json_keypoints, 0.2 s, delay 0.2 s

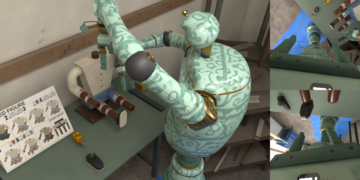R 371 -221 287, -24 50 -83, -45 -82 -36, 68. L 403 84 656, 0 0 -100, 0 -100 0, 110. Base. Camera 145 1045 1268, 12 -78 -61, -99 -17 2
{"right": {"points": [400.7, -281.2, 387.0, 391.4, -185.6, 302.7, 351.6, -257.2, 271.5]}, "left": {"points": [403.4, 83.6, 775.7, 403.2, 18.5, 655.8, 403.2, 148.5, 655.7]}, "base": [0.0, 0.0, 0.000]}

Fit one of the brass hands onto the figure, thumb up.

{"right": {"points": [338.0, -375.2, 434.0, 352.8, -291.1, 339.0, 314.5, -364.0, 308.9]}, "left": {"points": [403.2, 83.5, 775.8, 403.1, 18.5, 655.8, 403.1, 148.5, 655.8]}, "base": [-0.1, -0.1, 0.000]}
